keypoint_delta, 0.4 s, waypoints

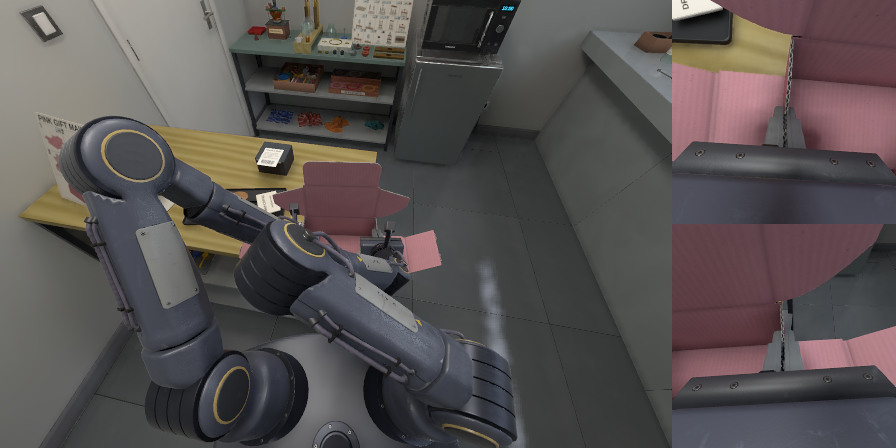R 122 635 419, 2 52 86, 100 0 -2, 2. L -99 662 399, 1 86 51, 100 0 -3, 2. Base. Head 0 54. Camera 717, 0 81 58, 100 0 0

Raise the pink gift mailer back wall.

R452500528499500499490500500 L453499522491501498500501497 B500500500 E500499
